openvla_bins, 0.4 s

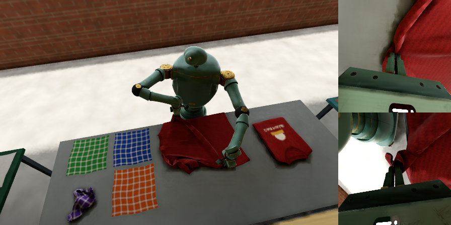R 53 13 1393, 0 45 89, 17 88 -44, 5. L 390 359 1140, 5 62 78, -19 -76 62, 4. Base. Camera 1955, -4 -62 -78

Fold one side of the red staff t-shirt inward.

128 128 128 128 128 128 14 128 128 128 128 128 128 14 137 134 128
